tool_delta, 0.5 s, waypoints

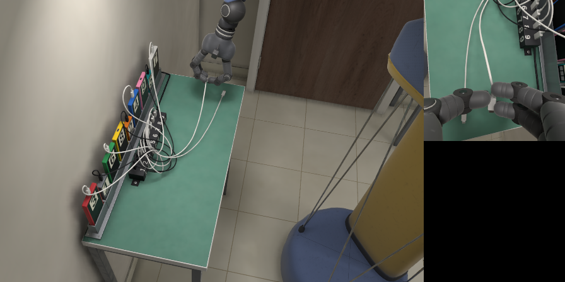R 20 970 1008, -29 94 -20, -92 -21 34, 2, tips 0 -17 159, 15 5 159, -15 10 161. Base. Camera 1889, 3 79 61, 100 -4 0

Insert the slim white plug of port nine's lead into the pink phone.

R575600430458545551498t500506497i500497498m500494497 B500500500
